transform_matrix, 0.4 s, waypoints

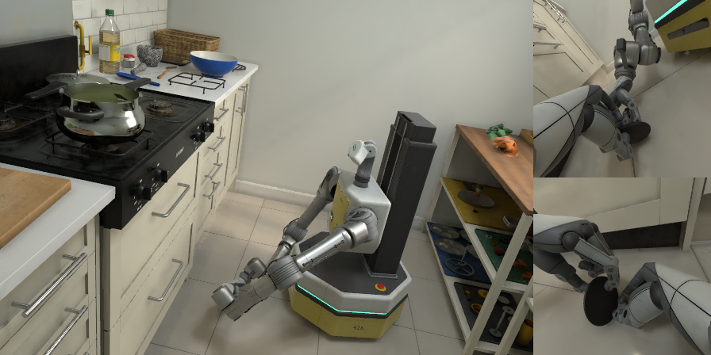R 570 105 15, 8 71 -70, 99 -15 -5, 4, tips 16 36 134, 17 65 135, 7 47 80, -11 44 71. L 571 129 63, -3 -29 -96, 11 95 -29, 13, tips 16 -30 122, 18 -72 124, 7 -47 80, -11 -43 71. Base. Camera 708 1719 1408, -13 -91 -40, -99 7 15
right matrix: 0.141 0.987 0.079 0.570 0.685 -0.155 0.712 0.105 0.714 -0.046 -0.698 0.015; gripper: 0.004; thumb: 0.016 0.036 0.134; index: 0.017 0.065 0.135; middle: 0.007 0.047 0.080; ring: -0.011 0.044 0.071
left matrix: -0.993 0.111 -0.033 0.571 0.116 0.950 -0.291 0.129 -0.001 -0.292 -0.956 0.063; gripper: 0.013; thumb: 0.016 -0.030 0.122; index: 0.018 -0.072 0.124; middle: 0.007 -0.047 0.080; ring: -0.011 -0.043 0.071
base: 0.000 0.000 0.000

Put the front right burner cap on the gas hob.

right gripper: 0.005; thumb: 0.016 0.035 0.135
left matrix: -0.993 0.110 -0.032 0.571 0.115 0.950 -0.290 0.127 -0.001 -0.292 -0.957 0.051; gripper: 0.012; thumb: 0.017 -0.031 0.122; index: 0.018 -0.071 0.124; ring: -0.011 -0.044 0.071
